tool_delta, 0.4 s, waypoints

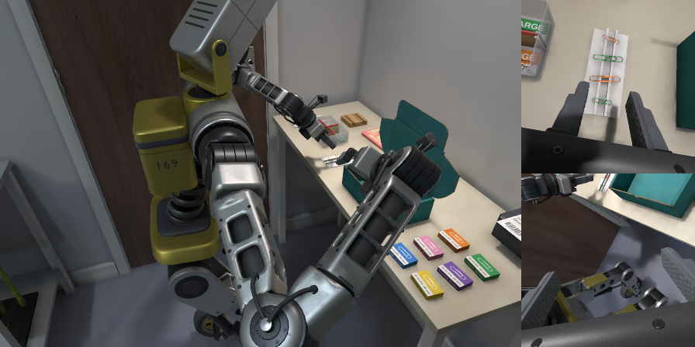R 193 435 589, -5 61 79, 79 51 -34, 110. L 207 631 1067, 63 76 17, 26 0 -97, 41. Base. Camera 720, -2 58 82, 100 4 0

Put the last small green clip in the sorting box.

R500500500 L464500557504494496500
